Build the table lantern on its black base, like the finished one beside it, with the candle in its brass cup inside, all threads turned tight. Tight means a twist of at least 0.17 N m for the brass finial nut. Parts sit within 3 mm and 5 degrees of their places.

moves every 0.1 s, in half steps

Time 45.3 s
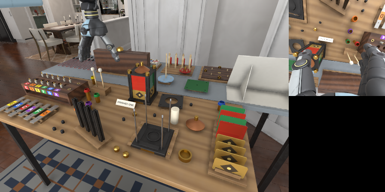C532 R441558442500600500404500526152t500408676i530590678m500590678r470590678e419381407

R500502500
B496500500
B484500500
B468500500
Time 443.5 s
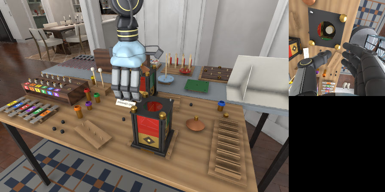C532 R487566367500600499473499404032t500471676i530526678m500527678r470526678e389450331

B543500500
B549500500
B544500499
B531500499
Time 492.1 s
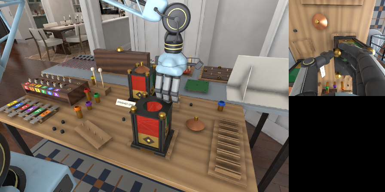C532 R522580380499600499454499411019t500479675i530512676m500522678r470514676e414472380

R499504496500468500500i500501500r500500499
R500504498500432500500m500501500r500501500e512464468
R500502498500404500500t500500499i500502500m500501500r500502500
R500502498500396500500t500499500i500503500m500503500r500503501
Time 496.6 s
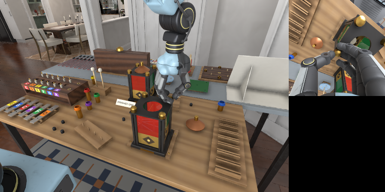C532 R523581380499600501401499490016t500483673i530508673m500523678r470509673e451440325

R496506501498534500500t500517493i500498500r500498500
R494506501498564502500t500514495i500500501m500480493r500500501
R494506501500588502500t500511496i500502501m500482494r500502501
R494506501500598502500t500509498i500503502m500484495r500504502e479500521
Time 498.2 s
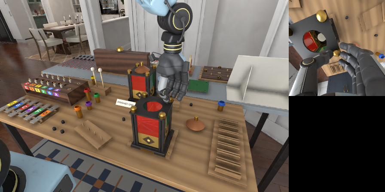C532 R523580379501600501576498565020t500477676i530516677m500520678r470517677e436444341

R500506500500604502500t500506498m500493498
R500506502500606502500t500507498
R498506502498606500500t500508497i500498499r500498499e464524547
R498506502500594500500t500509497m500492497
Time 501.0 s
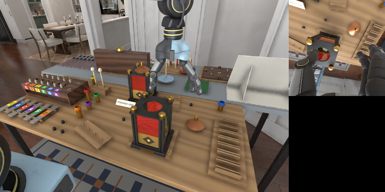C532 R523570380501600500598499482139t500420680i530609669m500583681r470610668e425445347

Rt500481494i500516489
Rt500490496i500513490r500508493
Rt500495498r500504496
Rt500500499m500498499
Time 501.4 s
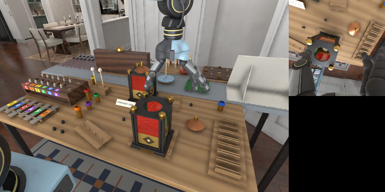C532 R523570380501600500598499482152t500407676i530624658m500590679r470624658e425445347

R500502500500496500500t500505500m500495500
R500500500500492500500t500509500m500492500
R500500500500490500500t500510500m500491500
R500500500500488500500t500510499m500490499
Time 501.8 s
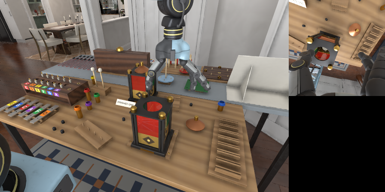C532 R522569380501600500599499487137t500418677i530625657m500579679r470625657e426445347

R500500500500486500500t500508499m500490499
R502500500500486500500t500507499m500490499
R502500498500484500500t500506500m500490500
R500504500500482500500t500507500m500490500
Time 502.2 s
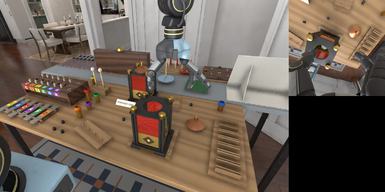C532 R523569380501600500600499498116t500427676i530625657m500566678r470625657e427444345

R498504500500482500500t500507500m500489500
R500506500500480500500t500508500m500489500
R500506500500478500500t500508500m500489500
R500506500500478500500t500509500m500489500
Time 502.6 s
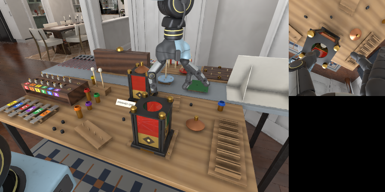C532 R523570380501600500599499513094t500435676i530625657m500553678r470625657e428444344

R500504500500478500500t500509500m500488500
R500504500500476500500t500509500m500488501
R502504500500476500500t500509500m500488501
R502504498500476500500t500509500m500489500
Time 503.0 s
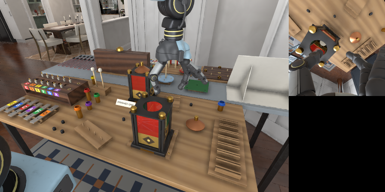C532 R523570380501600500596499529069t500445676i530625657m500538679r470625657e430443342

R500506500500476500500t500509500m500489500
R498506500500476500500t500510500m500494500
R500506500500476500500t500511500m500494500
R500504500500474500500t500512500m500496500
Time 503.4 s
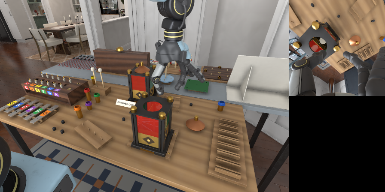C532 R523571380501600500590499543051t500455676i530625657m500530678r470625657e431442340

R500504500500476500500t500512500
R500504500500476500500t500512500
R500506500500476500500t500504499i500499500m500492498r500499501
R500504500500476500500t500501500i500500499m500499500r500500501
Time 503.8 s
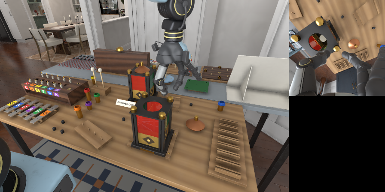C532 R523572380501600500580499559033t500467676i530623658m500524678r470624657e433442339

R500504500500476500500t500503500i500501499m500501500e501498496
R500504500500476500500t500506499i500501500m500495499r500499501
R500506500500476500500t500501500m500502500r500499500
R500506498500476500500t500502500i500499501
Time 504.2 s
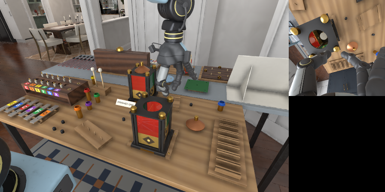C532 R523572380501600500569499572030t500470676i530624657m500524678r470621660e433442338

R500504498500476500500r500504496
R500504500500476500500i500501499r500505496
R502506500500476500500i500502498
R500506500500476500500
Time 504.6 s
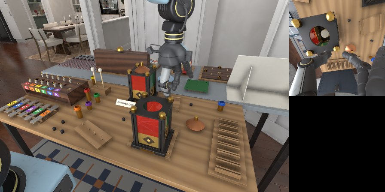C532 R523573380500600500558499582032t500471676i530623659m500526678r470624658e435441337

R500506500500478500500
R500504500500480500500
R500506500500482500500i500503497
R500504500500484500500
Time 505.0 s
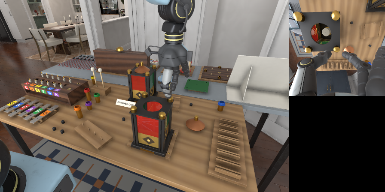C532 R523573380500600500544500590032t500471676i530623659m500526678r470625657e436441336

R500504500500484500500
R500504500500486500500
R500506500500486500500
R500504500500488500500
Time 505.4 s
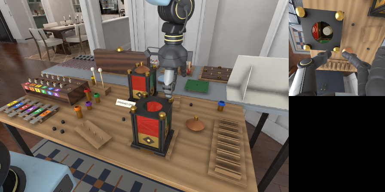C532 R523574380500600500534500594032t500471676i530622659m500526678r470625657e437441335

R500504500500490500500
R500504500500492500500
R500506500
R500508500
